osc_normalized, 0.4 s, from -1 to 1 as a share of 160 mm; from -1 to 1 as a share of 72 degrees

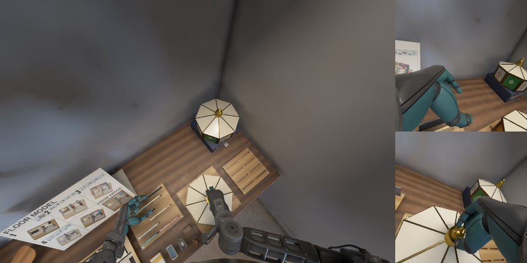R 187 -66 951, 3 2 -100, 99 10 4, 18, tips 12 31 123, 24 65 125, 6 63 123, -10 40 62. L 199 215 988, 27 -69 -67, -93 -36 0, 32, tips 15 -14 124, 15 -79 126, 6 -44 74, -10 -40 66. Base. Head -7 69. Camera 215 -7 1738, 36 -4 -93, -12 -99 0

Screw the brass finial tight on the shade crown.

[-0.003, -0.004, 0.005, -0.006, 0.005, -0.660, 0.95, 0.014, 0.008, 0.002, -0.003, -0.002, 0.004, 0.000, 0.000, 0.000, 0.000, 0.000, -0.016, 0.000, 0.000, 0.000, 0.000, 0.000, 0.000, 0.32, 0.000, 0.000, 0.000, 0.000, 0.000, 0.000, 0.000, 0.000, 0.000, 0.000, 0.000, 0.000, 0.000, 0.000, 0.000, 0.000, 0.000]
